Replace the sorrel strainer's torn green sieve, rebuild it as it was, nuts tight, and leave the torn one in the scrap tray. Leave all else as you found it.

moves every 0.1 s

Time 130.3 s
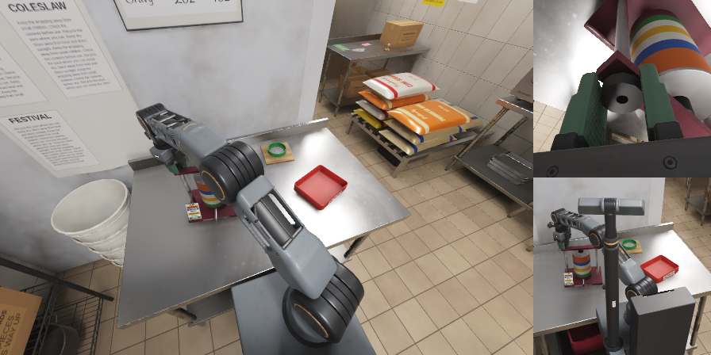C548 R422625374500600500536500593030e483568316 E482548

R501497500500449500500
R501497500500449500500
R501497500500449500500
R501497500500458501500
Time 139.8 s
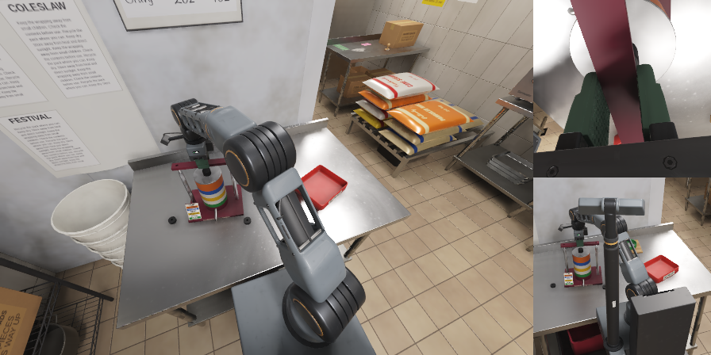C548 R444622377500600500485500599025e496555312 E482548

R502487485
R503500473
R505512464
R506526462
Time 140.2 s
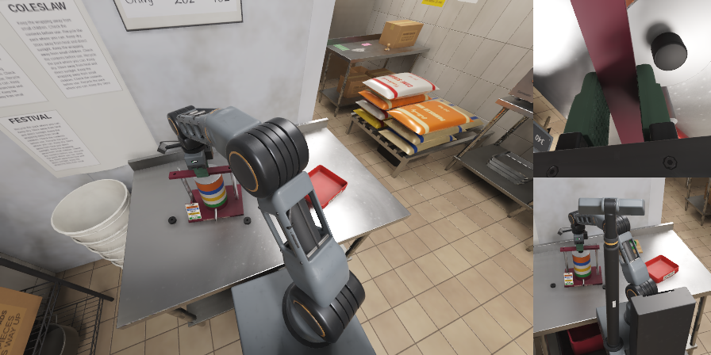C548 R446623364500600500485500599025e499549305 E482548

R505536463
R504540464
R504540464
R504539463
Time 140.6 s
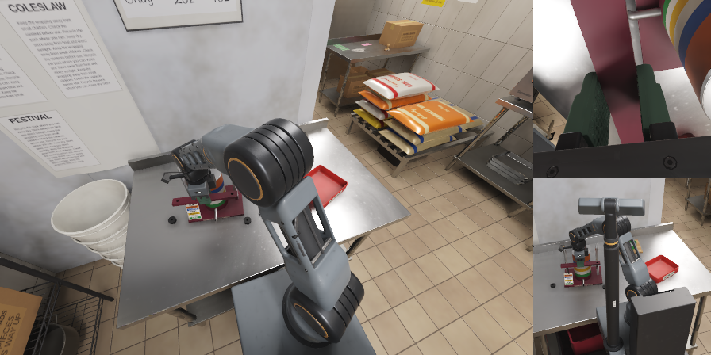C548 R448641349500600500485500599025e500546300 E482548

R504539462
R504539462500499500500
R504539462
R504539462
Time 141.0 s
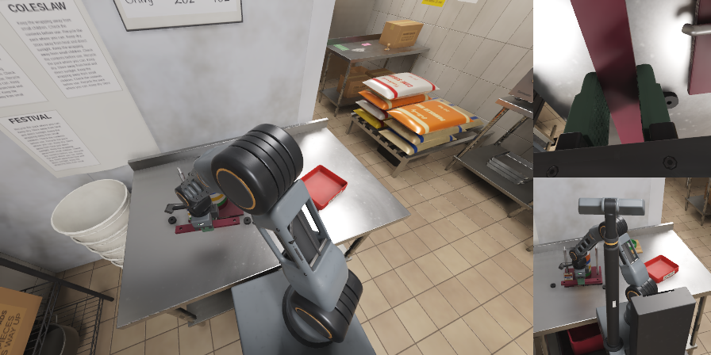C548 R449658332500600500484500599025e496546297 E482548

R503538462
R504538463
R504535466
R503528475
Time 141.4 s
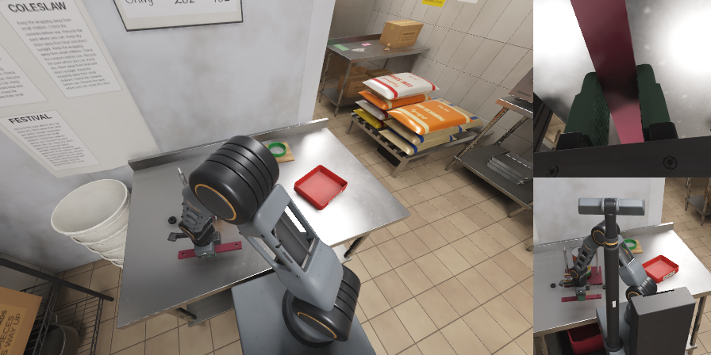C548 R451674317500600500484500599025e489550296 E482548

R502522484
R501520493
R500518498
R500514500
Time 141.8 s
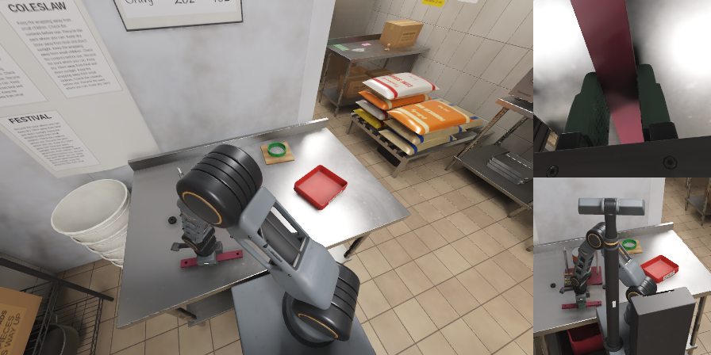C548 R451683314500600500484500599025e483555297 E482548

R500510500
R500505500
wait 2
R501501501
R501501501500500499519
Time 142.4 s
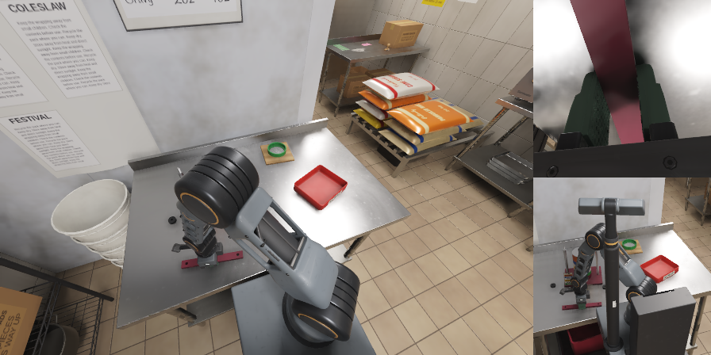C548 R451684314500600500484500599025e481557298 E482548

hold
hold
hold
hold
R500499500500500500500
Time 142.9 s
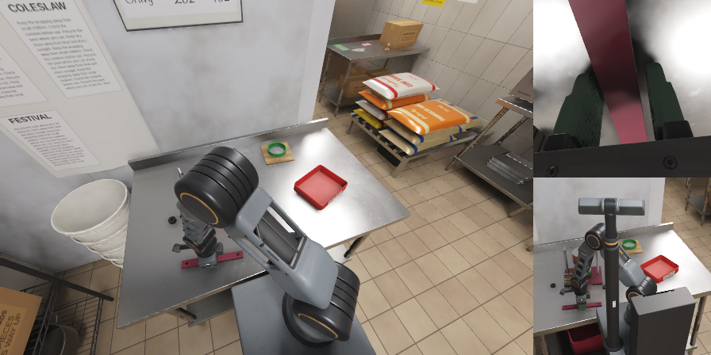C548 R451684314500600500484500599042e481557298 E482548

R500499500
hold
hold
hold
R500493500
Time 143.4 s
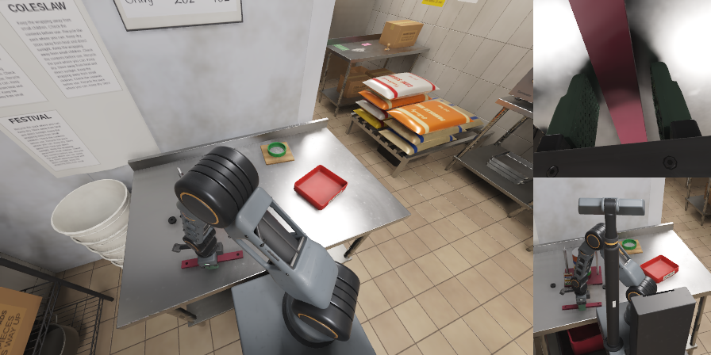C548 R451684314500600500483500599044e481557298 E482548

R500486500
R500481503
R500478509
R498472520
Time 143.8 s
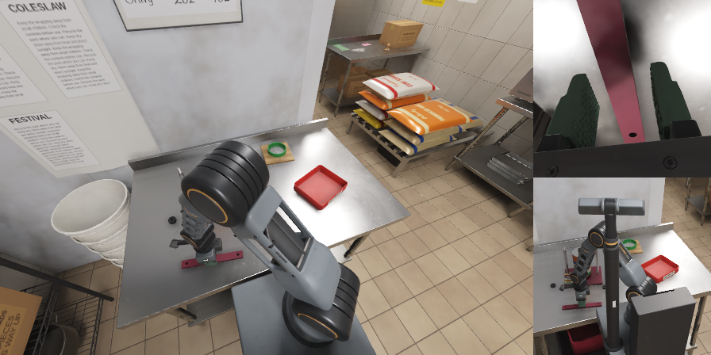C548 R451677316500600500483500599044e486552296 E482548

R497465528
R498460532
R498456533
R498454531
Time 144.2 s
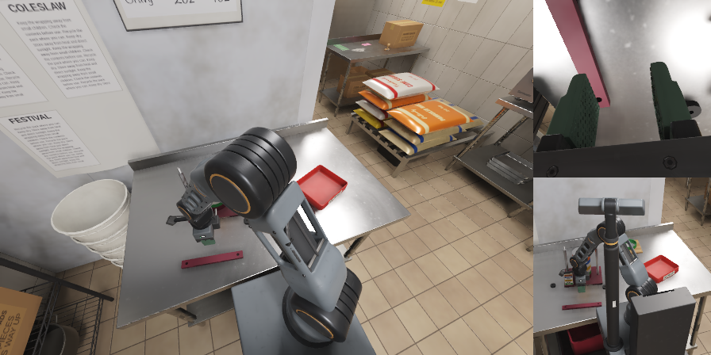C548 R450660329500600500483500599044e495547296 E482548

R498453528
R498454530
R497458534500501500500
R495464540
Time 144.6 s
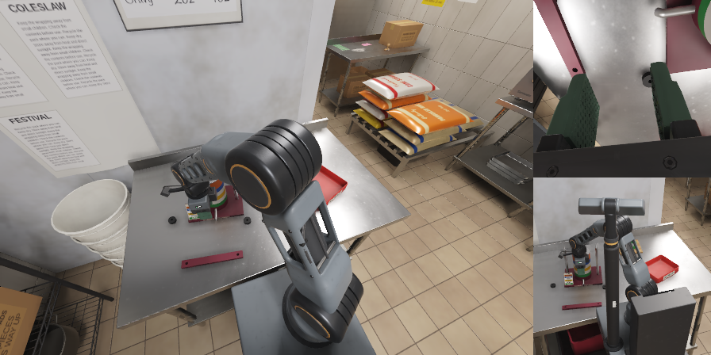C548 R449640342500600500484500599044e502544296 E482548

R494468545
R493472547
R493476548
R493480547
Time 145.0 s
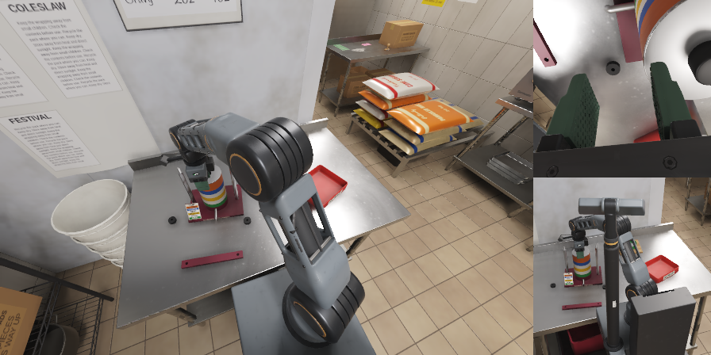C548 R446627362500600500484500599044e500548304 E482548

R494484543
R496491532
R497497520
R498500509
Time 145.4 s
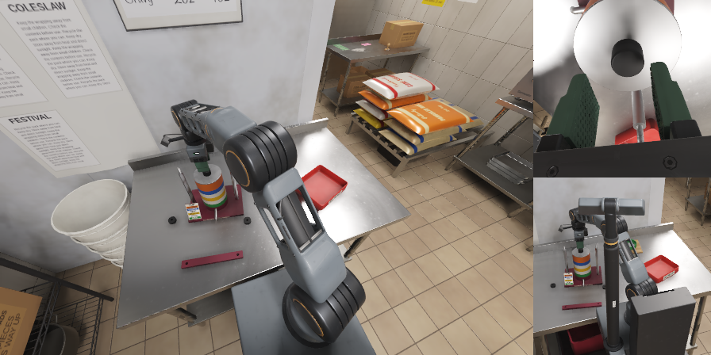C548 R445623377500600500485500599044e496555312 E482548

hold
hold
R500506500
R500512500
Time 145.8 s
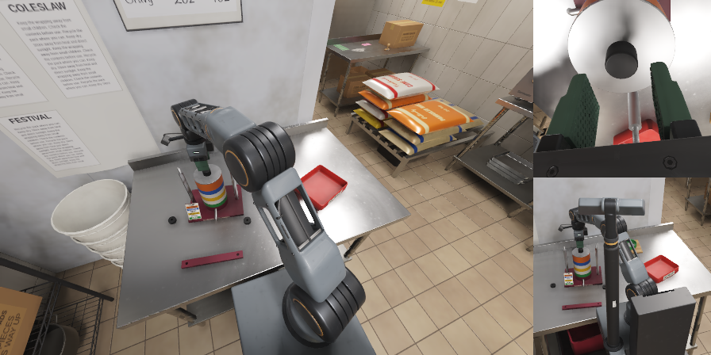C548 R444624377500600500485500599044e496555313 E482548

R501518500
R501520500
R500518500500501500500
R500514500
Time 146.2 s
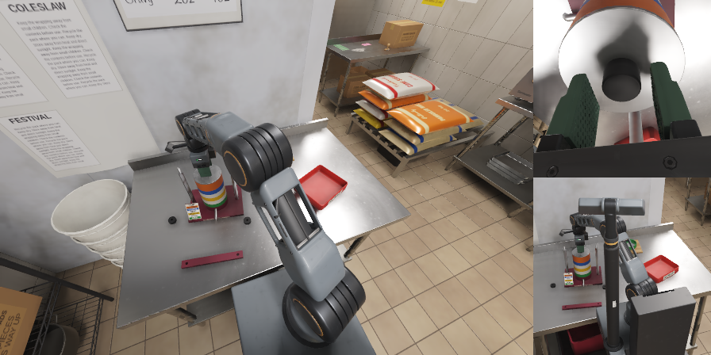C548 R445632377500600500485500599044e495557314 E482548

R500507500
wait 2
R500500500500500500460
R500500500500500500460
R500500500500500500460
hold
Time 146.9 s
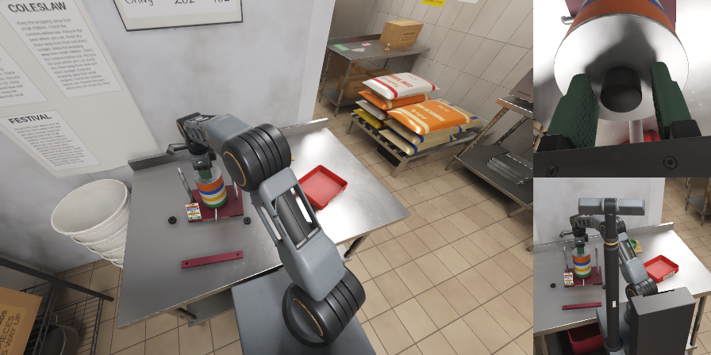C548 R445633377500600500485500599044e495557315 E482548

hold
R500500500500500500465
hold
hold
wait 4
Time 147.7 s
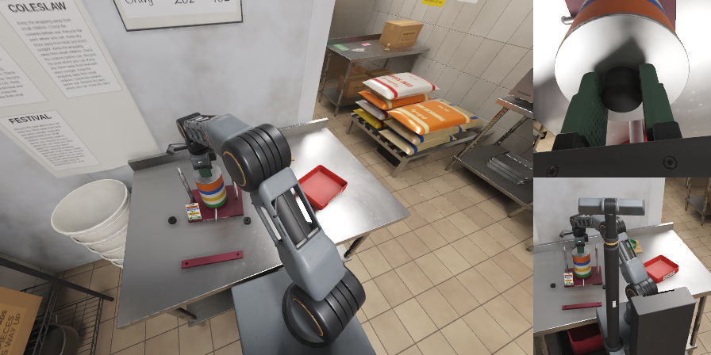C548 R444633377500600500485500599029e495557315 E482548

R500495500
R500490500
R501485499
R503483496
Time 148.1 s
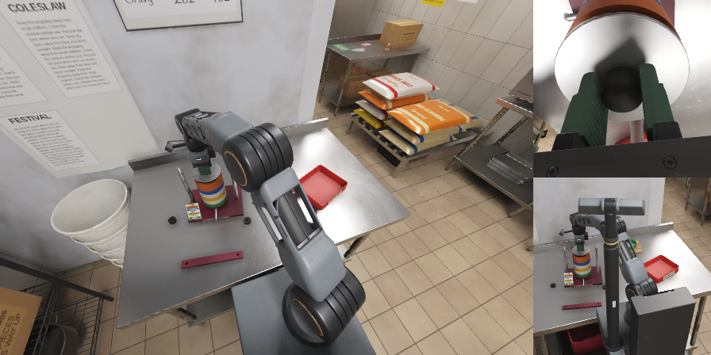C548 R445629377500600500485500599029e495556314 E482548

R509483485
R516485473
R522492462500499500500
R525501457
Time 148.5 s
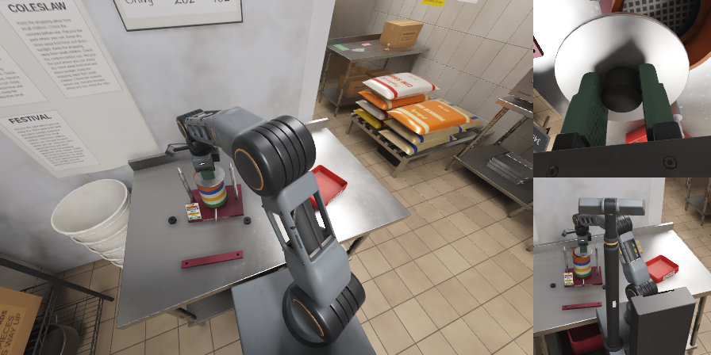C548 R452625364500600500485500599029e502547305 E482548

R525514458
R523526461
R517538469
R512545476
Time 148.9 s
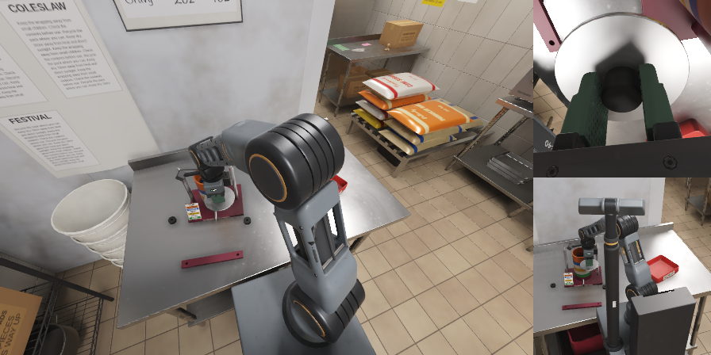C548 R460638349500600500484500599029e508542296 E482548

R508550482
R506552486500499500500
R503552489
R502551490
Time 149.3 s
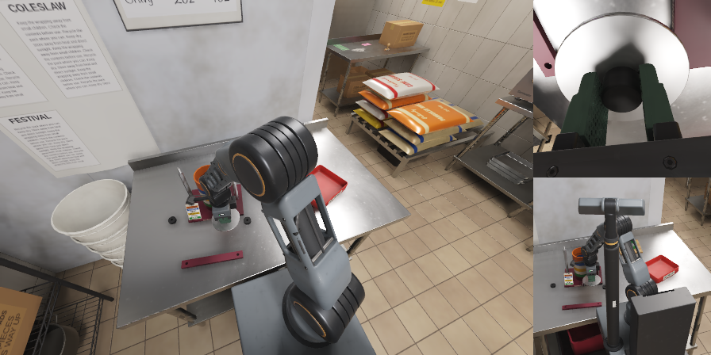C548 R463661343500600500483500599029e502546301 E482548

R502545490
R503539490
R502531494
R501524498
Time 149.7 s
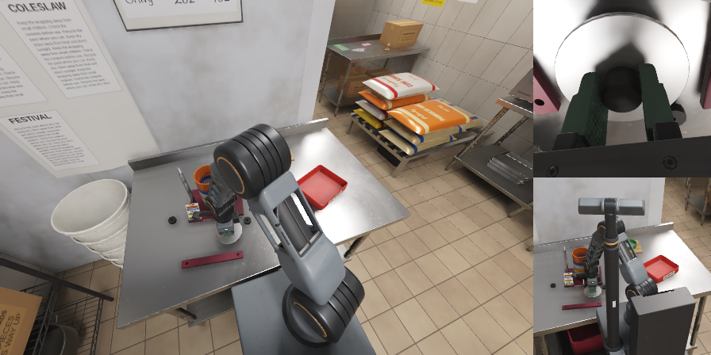C548 R463677340500600500484500599029e494553308 E482548

R500516500
R500510500
R500504500
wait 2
R500501500
R501501501500500500517
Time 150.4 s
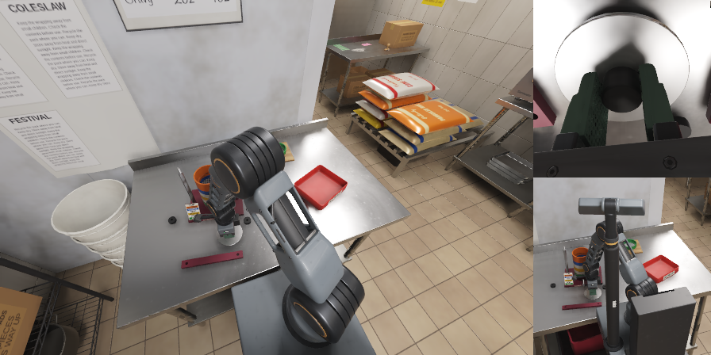C548 R463680340500600500484500599029e491556311 E482548

hold
hold
R500500500
hold
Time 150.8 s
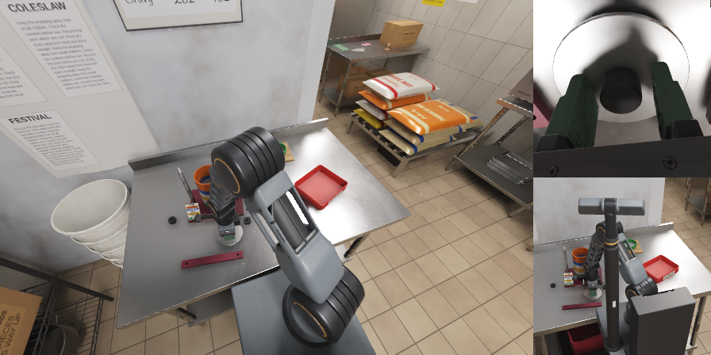C548 R464681340500600500484500599046e492556311 E482548

hold
hold
hold
R500493500
R500485500500500500480
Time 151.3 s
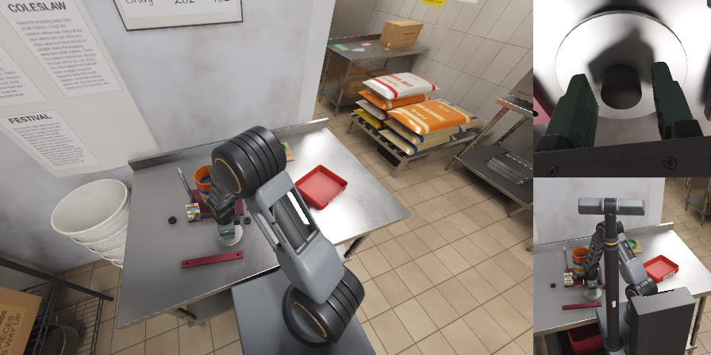C548 R463679340500600500484500599046e492556310 E482548

R498477502
R496470505
R492461509
R489453513
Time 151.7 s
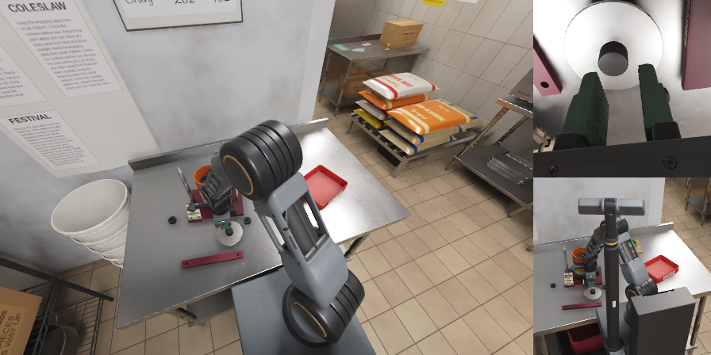C548 R461664343500600500484500599026e497549305 E482548

R487450515
R486450517
R486452518500501500500
R485453520
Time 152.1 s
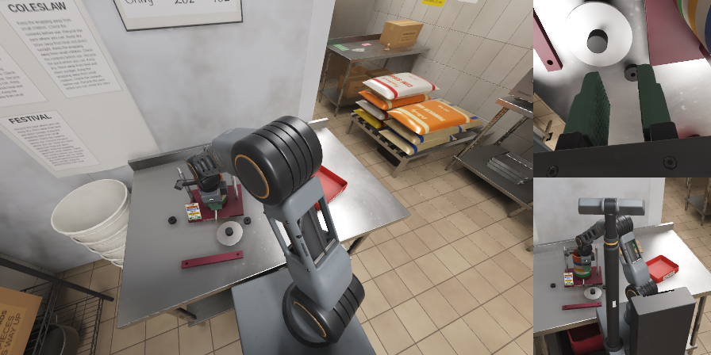C548 R456645349500600500484500599026e503545300 E482548

R484454523
R484458525
R484469528
R485482528
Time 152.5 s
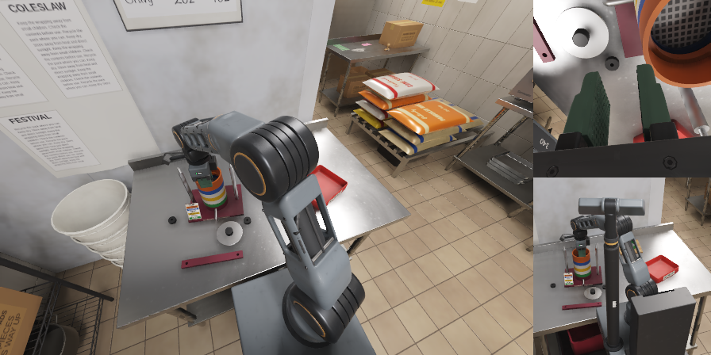C548 R448627361500600500485500599026e502546302 E482548

R490497520
R495506511
R498507504
hold
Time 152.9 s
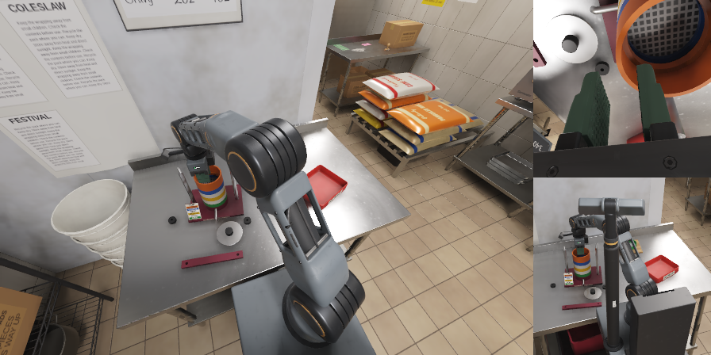C548 R446628366500600500485500599026e499549306 E482548

hold
hold
R500506500500501500500
R500513500
R500519500
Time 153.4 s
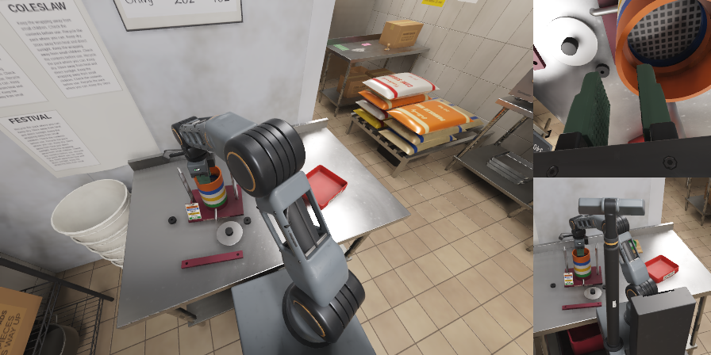C548 R446631366500600500485500599026e498550306 E482548

R500522500
R500519500
R501515500
R501508500
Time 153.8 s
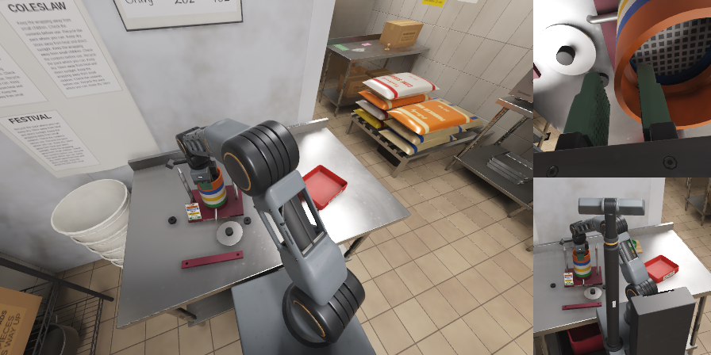C548 R446639365500600500485500599026e497552308 E482548

hold
hold
R500499500500500500474
hold
hold
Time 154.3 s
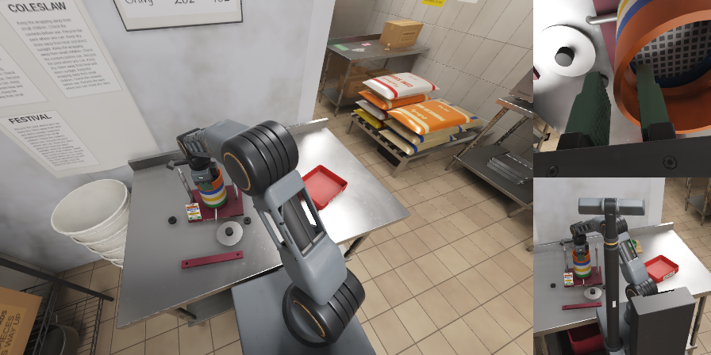C548 R446639366500600500485500599019e496552309 E482548

hold
hold
hold
hold
hold
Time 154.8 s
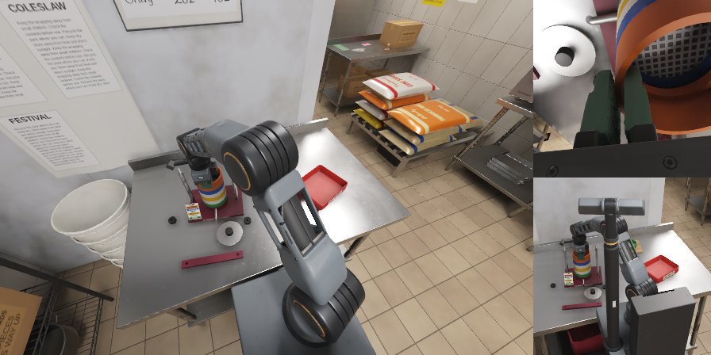C548 R446639366500600500485500599008e496552309 E482548

R500496500
R500490499
R499484498500499500500
R498480494500498500500
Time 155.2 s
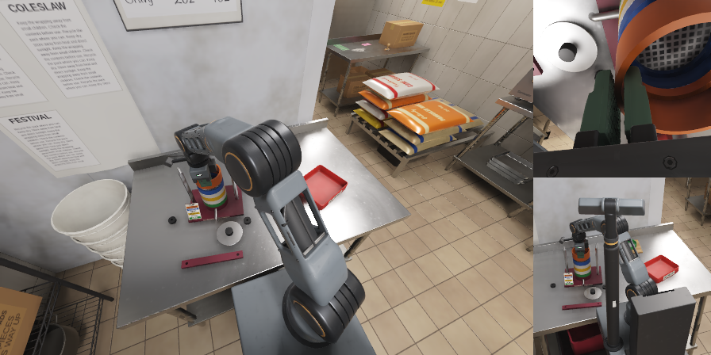C548 R446634365500600500484500599008e497551307 E482548

R493481480500495500500
R489486465500492500500
R486498454500491500500
R485510451500490500500
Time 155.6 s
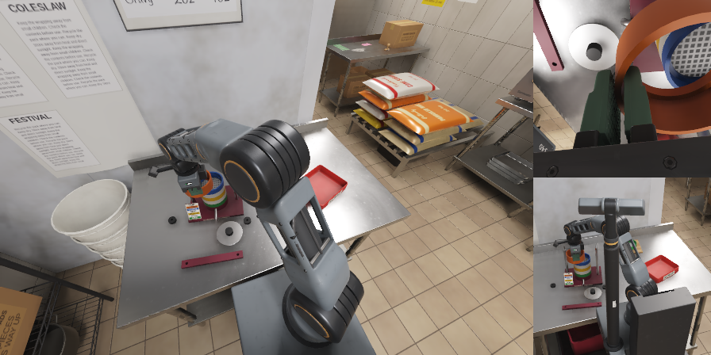C548 R441631349500600500473500596008e499546300 E482548

R486523454500490500500
R486531457500490500500
R487538463500490500500
R487542468500490500500
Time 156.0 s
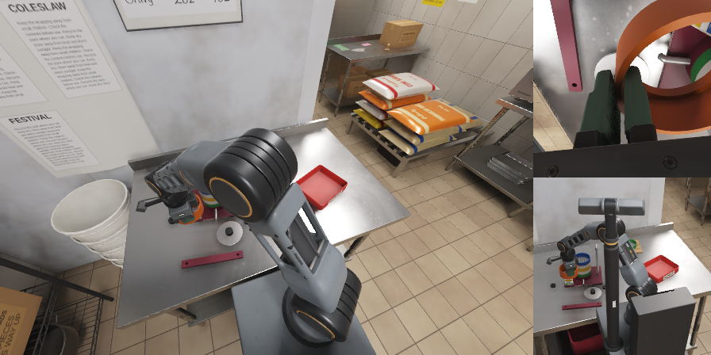C548 R435645332500600501459500591008e494546295 E482548

R487546473500490500500
R487547478500490500500
R488546485500490501500
R490543490500492501500
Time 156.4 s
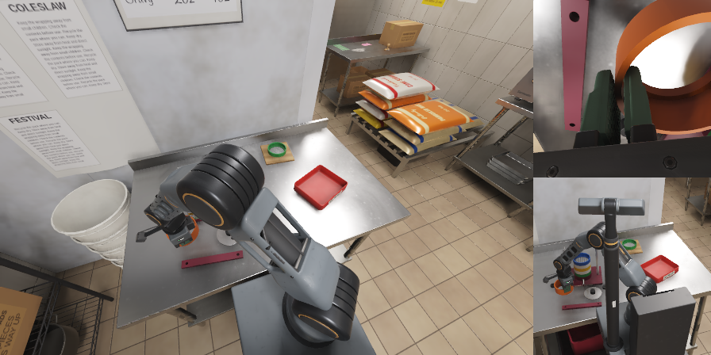C548 R430665323500600500446500584008e484554296 E482548

R494535495500495500500
R498526499
R501517501
R501511501
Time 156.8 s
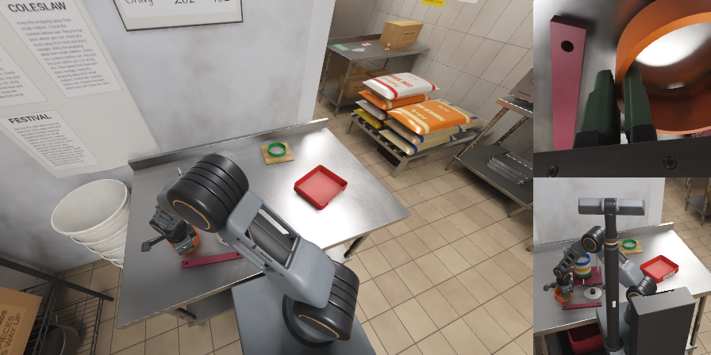C548 R429676323500600500443500582008e477561298 E482548

R500505500
hold
hold
R500502500500500500518
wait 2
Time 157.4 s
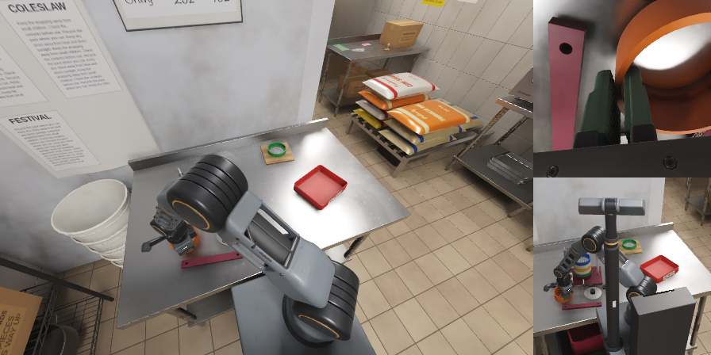C548 R428676323500600501443499582008e476561298 E482548

hold
hold
hold
hold
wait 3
